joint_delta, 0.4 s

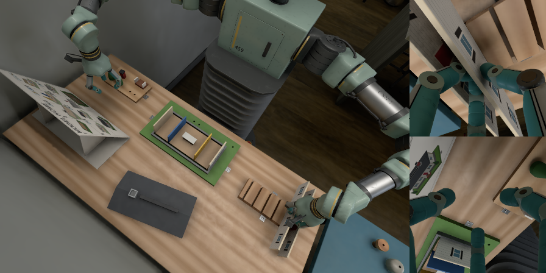R joints 89 68 -90 103 -125 108 0, 454 -410 168, 0 0 -100, -100 1 0, 57, tips 0 -36 146, 31 18 146, -32 18 147. L joints 99 71 -117 101 -115 84 -85, 433 450 90, 0 0 -100, -1 -100 0, 0, tips 0 11 145, 6 -4 145, -4 -4 145. Torso joints 387. Base. Camera 732 151 859, -42 -16 -89, -55 82 11

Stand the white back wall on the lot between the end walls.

R500500500499500500499501t500499500i500500500m500500500 L571459533531497619591539t500470479i467520467m532521464 B500500500
